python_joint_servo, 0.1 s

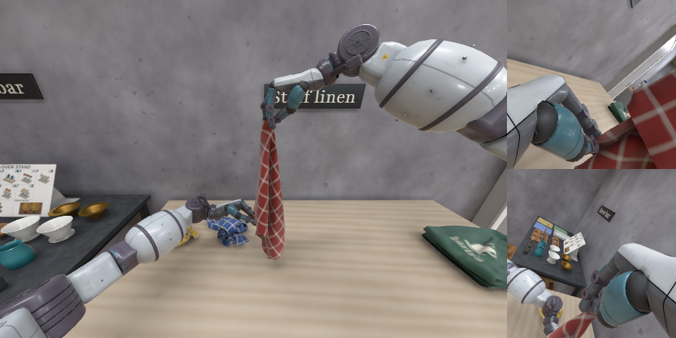R joints 123 45 -68 93 -63 63 163, 718 -59 1409, 11 33 -94, 32 88 35, 0, tips 20 66 147, 33 56 150, 5 70 155. L joints 78 33 -60 71 139 -56 -2, 779 1 1008, -55 -81 -21, -83 56 1, 0, tips 18 -51 153, 30 -62 155, 3 -61 154. Torso joints 482. Base. Head 0 23. Camera 207 0 1481, 92 0 -39, 0 -100 0
right.servo_j([2.140, 0.784, -1.186, 1.631, -1.097, 1.107, 2.837])
right.gripper.move(0.000)
right.move_thumb(0.020, 0.066, 0.147)
right.move_index(0.033, 0.056, 0.150)
right.move_middle(0.005, 0.070, 0.155)
left.servo_j([1.356, 0.578, -1.042, 1.244, 2.423, -0.981, -0.032])
left.gripper.move(0.000)
left.move_thumb(0.018, -0.051, 0.153)
left.move_index(0.030, -0.062, 0.155)
left.move_middle(0.003, -0.061, 0.154)
torso.move(0.482)
base.move(0.000, 0.000, 0.000)
head.move(0.000, 0.401)

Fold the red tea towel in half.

right.move_thumb(0.026, 0.086, 0.135)
right.move_index(0.029, 0.046, 0.144)
right.move_middle(0.007, 0.056, 0.148)
left.move_thumb(0.026, -0.091, 0.133)
left.move_index(0.028, -0.035, 0.141)
left.move_middle(0.007, -0.049, 0.148)
